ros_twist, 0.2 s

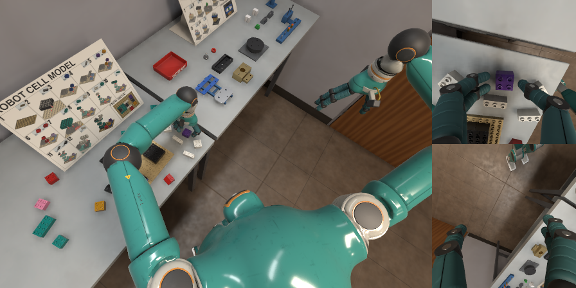R 333 -383 344, 1 0 -100, 40 92 0, 126, tips 0 -75 146, 12 74 147, -12 74 147. L 546 61 28, 0 0 -100, -72 -69 0, 47, tips 0 33 145, 12 -32 147, -12 -31 147. Base. Camera 96 189 875, 38 -24 -89, -32 -94 12

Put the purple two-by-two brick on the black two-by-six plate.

right_twist: {linear: {x: 0.000, y: 0.000, z: 0.000}, angular: {x: 0.00, y: 0.00, z: 0.00}}
right_gripper: {position: 0.126}
right_thumb: {thumb_x: 0.000, thumb_y: 0.000, thumb_z: 0.000}
right_index: {index_x: 0.000, index_y: 0.000, index_z: 0.000}
right_middle: {middle_x: 0.000, middle_y: 0.000, middle_z: 0.000}
left_twist: {linear: {x: -0.002, y: 0.002, z: -0.033}, angular: {x: 0.01, y: -0.01, z: 0.00}}
left_gripper: {position: 0.038}
left_thumb: {thumb_x: 0.000, thumb_y: -0.013, thumb_z: 0.000}
left_index: {index_x: 0.000, index_y: 0.012, index_z: 0.000}
left_middle: {middle_x: 0.000, middle_y: 0.012, middle_z: 0.000}
cmd_vel: {linear: {x: 0.000, y: 0.000}, angular: {z: 0.00}}
